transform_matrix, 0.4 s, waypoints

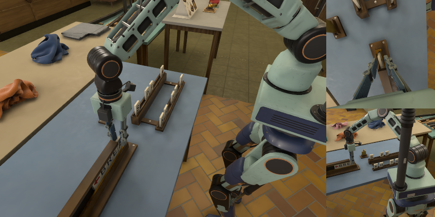R 470 388 103, 1 0 -100, -99 -17 -1, 26. Base. Camera 149 693 612, 34 -67 -66, -88 -47 2
matrix: 0.165 -0.986 0.015 0.470 -0.986 -0.165 0.003 0.388 -0.001 -0.015 -1.000 0.103; gripper: 0.026
base: 0.000 0.000 0.000

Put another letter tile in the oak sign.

matrix: 0.165 -0.986 0.014 0.460 -0.986 -0.165 0.004 0.347 -0.002 -0.015 -1.000 0.128
